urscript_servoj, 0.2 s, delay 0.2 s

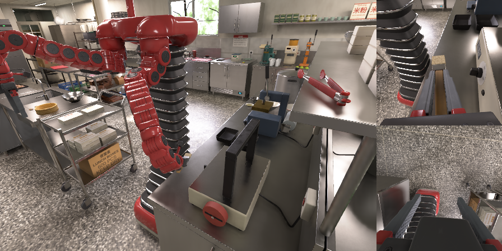R joints -47 37 29 5 -21 -40 -20, 655 -168 437, 0 0 -100, 0 -100 0, 80. L joints -2 26 27 -9 -23 -31 -31, 232 411 132, -79 -25 -55, -29 96 -1, 17. Torso joints 877. Camera 856 873 747, -73 -50 -47, -56 83 -3
servoj([-0.8289, 0.6524, 0.5090, 0.0805, -0.3751, -0.6903, -0.3415]) # right
rq_move(0) # right
servoj([-0.0327, 0.4622, 0.4796, -0.1640, -0.3982, -0.5445, -0.5404]) # left
rq_move(201) # left
set_torso([0.877])

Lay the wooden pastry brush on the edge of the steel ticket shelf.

servoj([-0.8300, 0.6552, 0.5091, 0.0786, -0.3822, -0.6891, -0.3415]) # right
servoj([0.1401, 0.5224, 0.4131, -0.1163, -0.3229, -0.5858, -0.5609]) # left
rq_move(251) # left
